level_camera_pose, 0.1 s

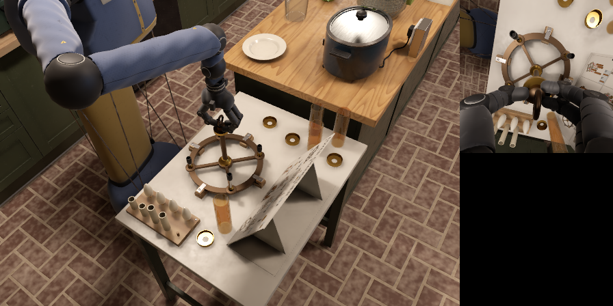R -99 1032 988, 1 100 0, 93 -1 -37, 19, tips 0 -23 158, 15 16 160, -15 20 160. Base. Camera 1255, -5 77 64, 100 7 0
R475758497501600500593499463019t500500500i500500500m500500500 B500500500

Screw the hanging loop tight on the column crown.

R475758497501600500593500464004t500508496i500494497m500492497
